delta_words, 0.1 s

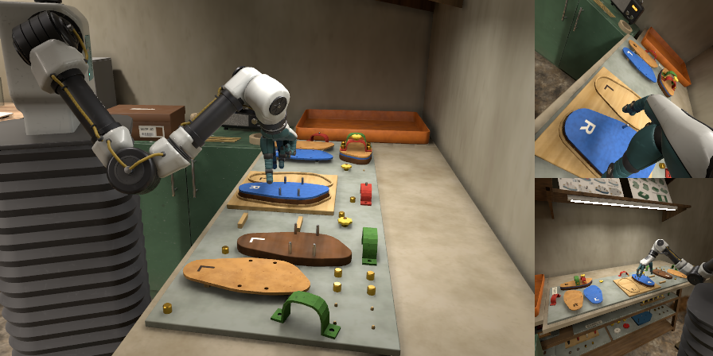R 13 337 1022, 4 100 0, 19 -1 98, 96, tips 15 -12 123, 24 102 126, 6 106 125, -10 41 60, -22 40 55. Base. Camera 429, 0 33 94, 100 1 0

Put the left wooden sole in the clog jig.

R up 4 tipaway 0 close 1t500501501i500504499m500500500r500501503l500500503 B500500500
